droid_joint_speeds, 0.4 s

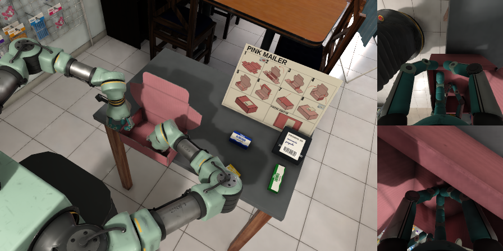R joints 75 32 -95 102 -133 63 61, 533 -45 817, 28 39 -88, -96 9 -26, 4, tips 0 -11 146, 7 4 144, -9 6 147. L joints 92 26 -102 101 -119 94 80, 481 91 880, 0 0 -100, 85 53 0, 16, tips 0 16 143, 13 -5 142, -16 -8 144. Torso joints 342. Base. Camera 30 -412 1753, 55 26 -80, 51 -86 7

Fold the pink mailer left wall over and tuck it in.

[0.00, 0.00, 0.00, 0.00, 0.00, 0.00, 0.00, 0.77, 0.000, 0.000, 0.000, 0.000, 0.000, 0.000, 0.000, 0.000, 0.000, 0.02, 0.01, 0.01, 0.01, 0.01, 0.02, -0.01, 0.81, 0.000, 0.016, 0.007, 0.014, -0.011, 0.009, -0.012, -0.006, 0.006, 0.000, 0.000, 0.000, 0.000]
